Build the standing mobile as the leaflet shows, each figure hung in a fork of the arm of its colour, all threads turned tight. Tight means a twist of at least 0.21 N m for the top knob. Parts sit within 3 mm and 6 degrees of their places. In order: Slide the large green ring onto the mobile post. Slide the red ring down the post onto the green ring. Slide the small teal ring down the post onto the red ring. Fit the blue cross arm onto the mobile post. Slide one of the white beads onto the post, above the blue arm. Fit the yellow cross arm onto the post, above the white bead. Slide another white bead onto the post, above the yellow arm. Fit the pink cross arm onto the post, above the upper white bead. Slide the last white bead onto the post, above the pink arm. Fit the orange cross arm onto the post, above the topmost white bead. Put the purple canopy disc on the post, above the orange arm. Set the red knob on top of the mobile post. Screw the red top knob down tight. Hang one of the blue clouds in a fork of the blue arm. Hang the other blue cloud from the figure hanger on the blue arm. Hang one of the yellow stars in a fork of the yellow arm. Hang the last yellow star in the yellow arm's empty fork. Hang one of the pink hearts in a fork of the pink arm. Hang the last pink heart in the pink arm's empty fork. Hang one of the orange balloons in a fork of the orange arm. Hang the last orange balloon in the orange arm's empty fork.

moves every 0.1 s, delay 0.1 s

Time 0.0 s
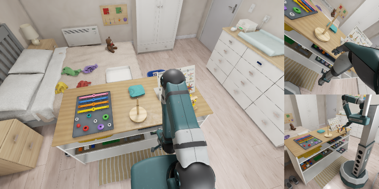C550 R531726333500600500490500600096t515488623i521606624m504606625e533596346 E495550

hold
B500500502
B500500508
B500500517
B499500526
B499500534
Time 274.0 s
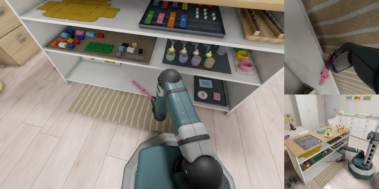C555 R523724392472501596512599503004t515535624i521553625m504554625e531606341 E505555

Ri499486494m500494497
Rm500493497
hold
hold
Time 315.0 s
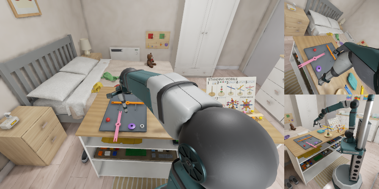C536 R476610378500600502460498592070t515488623i516603625m506544574e526539272 E470536

B518499429
B519499423
B520498419
B521498417
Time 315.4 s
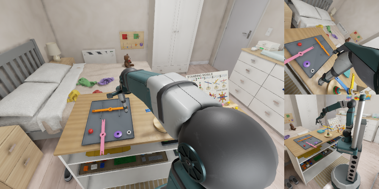C536 R476610378500600502460498592070t515488623i516603625m506544574e526539272 E470536

B521498420
B520499424
B518499428
B516499435
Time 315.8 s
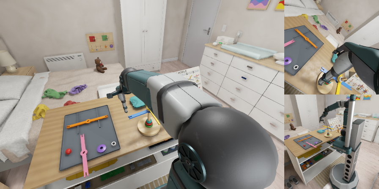C536 R476610378500600502460498592070t515488623i516603625m506544574e526539272 E470536

B514499444
B512499456
B508499468
B505500482
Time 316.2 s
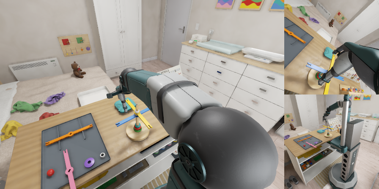C536 R476610378500600502460498592070t515488623i516603625m506544574e526539272 E470536

R500499499
hold
R499500500
hold
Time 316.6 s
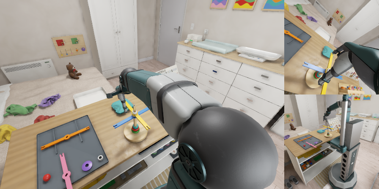C536 R476610378499600502460498592070t515488623i516603625m506544574e525539273 E470536

hold
hold
E504502
E523513
E553530
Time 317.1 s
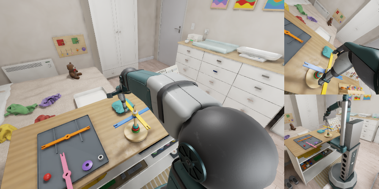C536 R476610378499600502461498592070t515488623i516603625m506544574e526539273 E470536

E580545
E590551
E577544
hold
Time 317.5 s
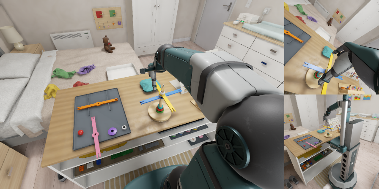C546 R522607380500600502489498599070t515488623i516603625m506544574e538536265 E488546

hold
hold
hold
hold
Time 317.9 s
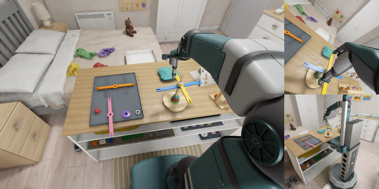C550 R540605377500600502502498600070t515488623i516603625m506544574e541535261 E494550

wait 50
R500502500t500502501i500498501
R498511502500501501500t500516501i500487501
R495523504500501502500t500511501
R492538507500502503500t500512501i499489500
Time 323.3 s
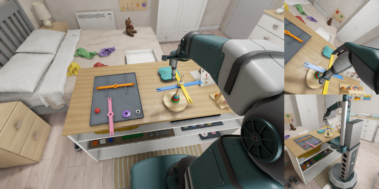C550 R539608378499600502502498600060t515495624i516595626m506544574e541534262 E494550

R490548509499502503500i499491499
R489554510499502504500t500504498i500490499
R489553510500503504500t500507499i500496500
R491545507500503504500t500509499i500496500
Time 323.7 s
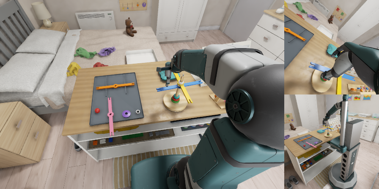C550 R535628381495600500505500600044t515504625i515582625m506544574e541535272 E494550

R493535505t500501500i500496500
R496528503500501501500t500506500i501488499m500500498
R498523501t500502500i500498500m500499500
R499514502t501511499i501493499m500500498
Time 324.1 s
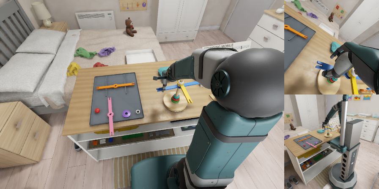C550 R533642383492600500508500600034t515511624i516575625m506544573e541536283 E495550

R498505504t500502500i500505501m500500501
R498501505
R498500505500500500500
R499500505
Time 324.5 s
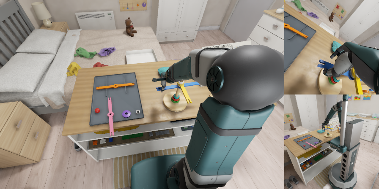C550 R532645385491600500508500600031t515515624i516578626m506543574e541537286 E495550

R499499504
hold
hold
R500500500
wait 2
R500492498
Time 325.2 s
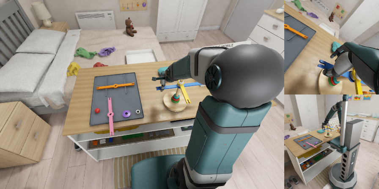C550 R532645386491600500507500600032t515514624i516579626m506544574e541538288 E494550

R501483497
R505476501501504502500
R510477507502508504500
R515482515502512507500
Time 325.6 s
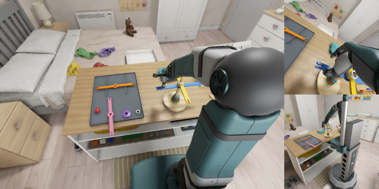C550 R533637386489599502511499599032t515514624i516579626m506544574e541537284 E495550

R520488519503515508500
R525493523503516508500
R527496526503517508500
R529498527504517509500
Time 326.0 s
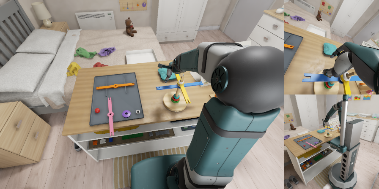C550 R540633395480598508531498595032t515514624i516579626m506544574e542537285 E495550

R530499527504517509500
R530500527504516508500
R529502526504515508500
R524507520504513507500
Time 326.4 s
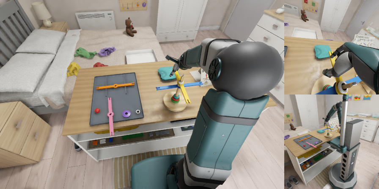C550 R551632406471594519553499585032t515514624i516579626m506544574e545539293 E494550

R517511513504510506500
R509514507
R502516502
R498511500
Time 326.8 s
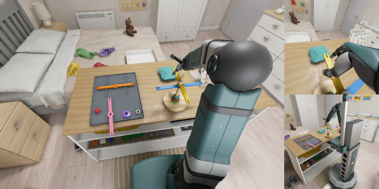C550 R557637412467591526562500578032t515514624i516579626m506544574e547542300 E495550

R496504499
R496500499500499500500
R496500500
R497500500
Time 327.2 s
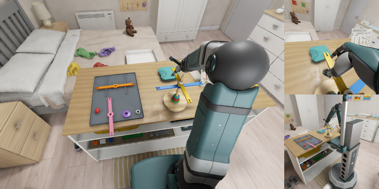C550 R555639411467591526561500579032t515514624i516579626m506544574e547543301 E495550

hold
hold
hold
R502491500
R504483501
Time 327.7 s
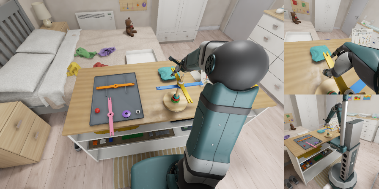C550 R555639411466591526561500579032t515514624i516579626m506544574e547543301 E494550

R502479503499498498500
R499482508498495496500
R494491520496491494500
R492500531495488492500
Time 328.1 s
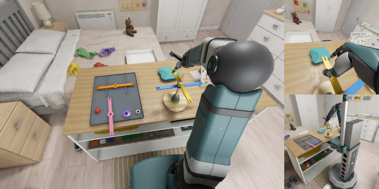C550 R555632413468592524559499581032t515514624i516579626m506544574e547542299 E494550

R492509530495488492500
R494514522496489493500
R497516511498494496500
R500517504499498498500
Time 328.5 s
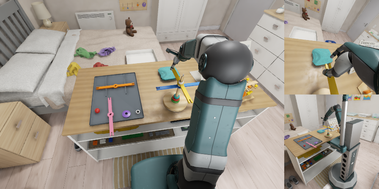C550 R553634423475596512545500589032t515514624i516579626m506544574e547547309 E494550

R503512501
R504505500
hold
hold
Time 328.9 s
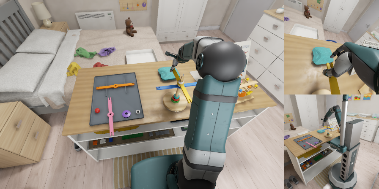C550 R554639424477597511543500590032t515514624i516579626m506544574e547549313 E495550

hold
R501499500
R502499501
hold
hold
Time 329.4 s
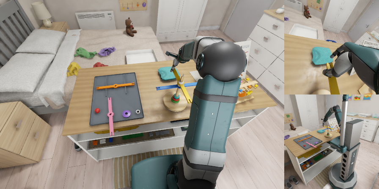C550 R554639424477597511544500590032t515514624i516579626m506544574e547549313 E495550

hold
R498491499
R495483498500499500500
R489480494501496498500
R483484489501492496500t500497500i500504500
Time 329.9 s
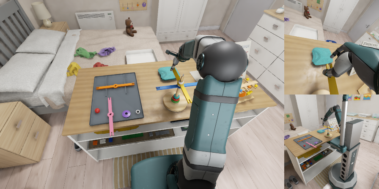C550 R553636424477597511543500590032t515514624i516579626m506544574e547548311 E494550

R474492484501488494500
R467499479501485492500t500497500
R463506477501483491500
R461510476501482491500
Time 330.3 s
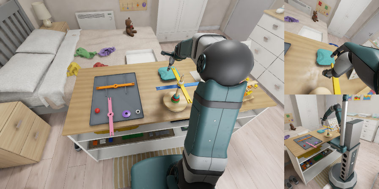C550 R544632418483598510529495596036t515512624i516583626m506544574e544544305 E494550

R461514477502482492500
R461515477502483492500
R462515477502483492500
R462515477502483492500
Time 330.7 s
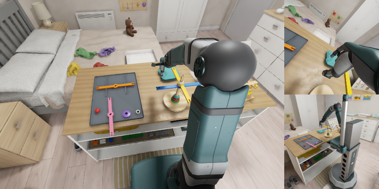C550 R530637408493599510503491600037t515511624i516583626m506544574e540542299 E495550

R462517477503482492500
R462517478503482492500
R462517478503482492500
R462517477503483493500
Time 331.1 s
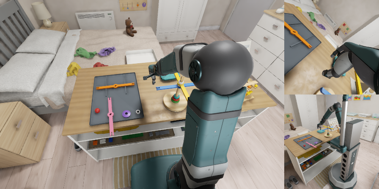C550 R515644399503599513477488597037t515511624i516583626m506544574e536541297 E495550

R463517477504483493500
R463517477504483493500
R464517477504482493500
R464517477504482493500
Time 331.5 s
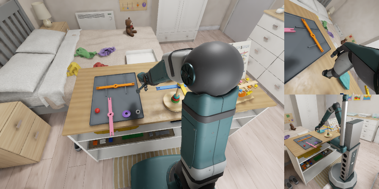C550 R501651391509598520453486587037t515511624i516583626m506544574e532541296 E495550

R464517477504483493500
R464518477505483493500
R464517478505482493500
R465516477505482493500
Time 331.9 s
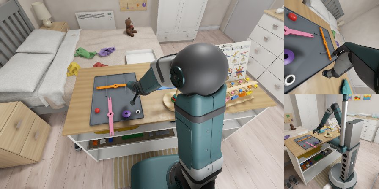C550 R487658382513595529431487572037t515511624i516583626m506544574e527542297 E494550

R465516477505483494500
R465516476506483494500
R465517476506483494500
R464516476507482494500
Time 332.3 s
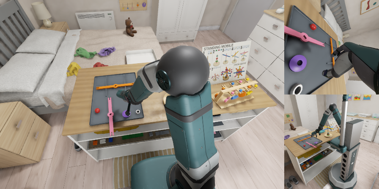C550 R474664374514591540415490552037t515511624i516583626m506544574e520545299 E494550

R465516477507483494500
R465515476507483495500
R465514476507483495500
R467513477507484495500
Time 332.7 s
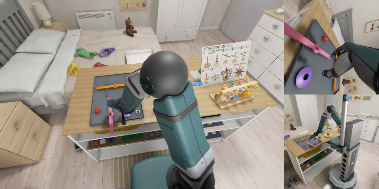C550 R460670365510585552404494528037t515511624i516583626m506544574e511548300 E495550

R474510482505487496500
R481507487504491498500
R489504493
hold
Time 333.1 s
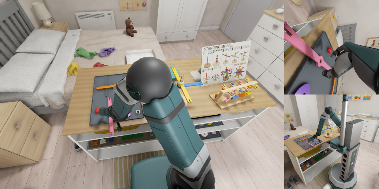C550 R449674358504580560400498510037t515511624i516583626m506544574e505551300 E495550

hold
R500499499
R500501499
R501507501
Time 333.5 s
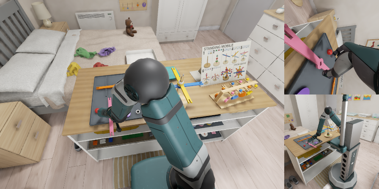C550 R448675357503580560400498509037t515511624i516583626m506544574e504552300 E495550

R503513503
R503517503500501500500
R502517502
R501515501
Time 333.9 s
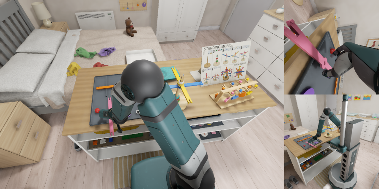C550 R449680358504580560400498509037t515511624i516583626m506544574e502555303 E495550

R501512500
hold
hold
R500500500
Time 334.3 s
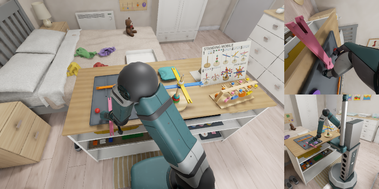C550 R449684358504580560400498510037t515511624i516583626m506544574e499558305 E495550

Rt500506500i499496500
hold
Ri500496500
Rt500504500i500494500
Rt500503500
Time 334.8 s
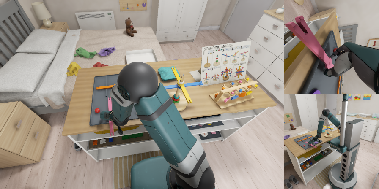C550 R449684358504580560400498510030t515516624i515579626m506544574e499558305 E494550

Rt500503500i500494500
Rt500504500i500493500
Rt500504500i500493500
Rt500501500i500496500
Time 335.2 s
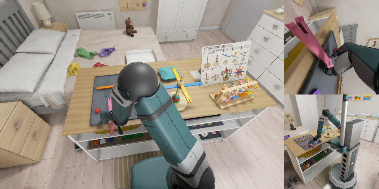C550 R449684358504580560400498510023t515520624i515572626m506543574e499558305 E494550

Rt500503500i500495499
Rt500508499i501492498m500500497
Ri501492498
Rt501511498i501491498m500500497
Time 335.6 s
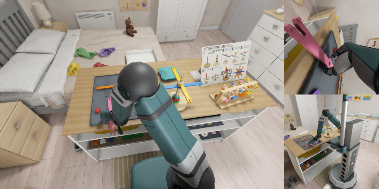C550 R449684358504580560400498510022t515520625i515570626m506544573e499558305 E494550

Rm500500497
Rt501510498m500500497
Rm500500497
hold
R501494500t501509499m500500497
R502483500t501508499m500500497
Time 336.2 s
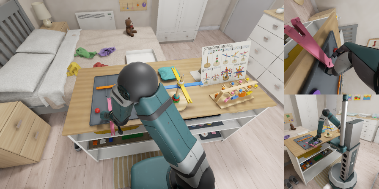C550 R449684358504580560400498510021t515520624i515570625m506544568e499558305 E495550

R509473502500502500500i501492499m500500497
R522467507500504500500i501493499m500501498
R534467511500507500500
R542468513500508499500
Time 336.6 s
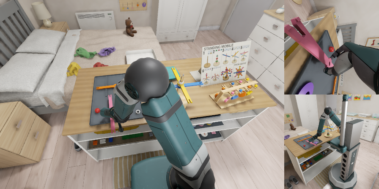C550 R453675360506580560401498512022t515520625i515570626m506544564e506551301 E494550

R545469514501509499500t500508499
R546469516501510500500m500500501
R547470516501511500500
R548471516501511499500
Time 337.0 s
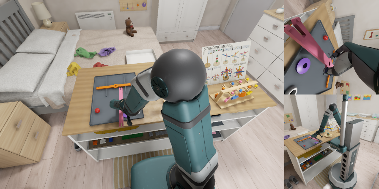C550 R470662364513579560403498524022t515520625i515570626m506545564e519543294 E495550

R548472515501511499500
R548472515501511499500
R549472515501512499500
R550473515501512499500
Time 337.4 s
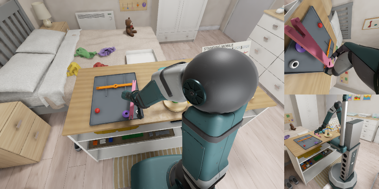C550 R489650370522578558408498538022t515520625i515570626m506545565e531537284 E495550

R551474515501512499500
R551474515501512499500
R551474515501513499500
R551475515500513499500
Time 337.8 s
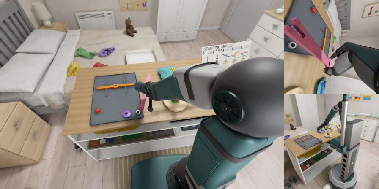C550 R508640375532578554415498553022t515520625i515570626m506545565e538535274 E494550

R552476515500513499500
R552476515501512499500
R553476514501512499500
R553477513501512499500
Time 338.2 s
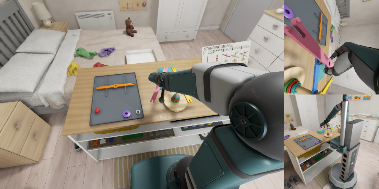C550 R528630380541577548426498567022t515520625i515570626m506545565e541534268 E495550

R553478513501512499500
R553479512501512499500
R546483510501510498500
R535488507501507498500
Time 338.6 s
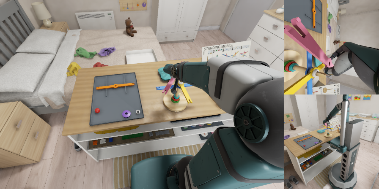C550 R549621385549577541438498578022t515520625i515570626m506545565e542534266 E495550

R523493505500504499500
hold
R504499501500501500500
hold
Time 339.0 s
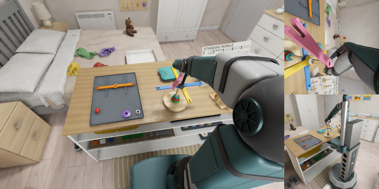C550 R558618387553576538443499582022t515520625i515570626m506545565e542534267 E495550

R501500500
R501503500t501507499i500494499
R500507500m500500501
R500511500t501506499
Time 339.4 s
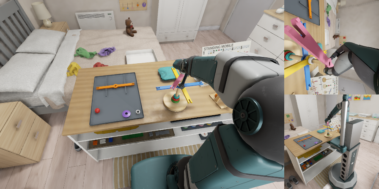C550 R559618387553576538443498582022t515520625i515570626m506545565e542534267 E494550

R500513500m500500502
R500513500
R500511500i501495499
R500509500
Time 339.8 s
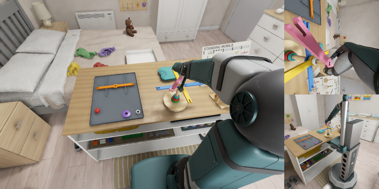C550 R559623387553576538443498582022t515520625i514570626m506544566e542535270 E494550

R500507500
R500506500501499498500
R500505499503497496500
R499505499504496495500
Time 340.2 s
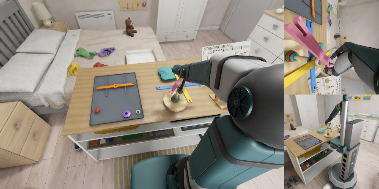C550 R559626387553575539443498582022t515520625i515571626m506544567e542535272 E494550

R499505499504497495500
R500508499
R500514500499501501500
R500515501497502503500t500505499m500499501
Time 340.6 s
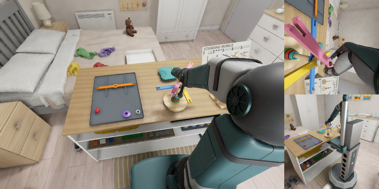C550 R559628387556570544439498580022t515520625i515571626m506544567e542535273 E495550

R500513501
R500507500t500503500i501497500
Rt500501500i500501500m500501499
Rt500498500i500502500
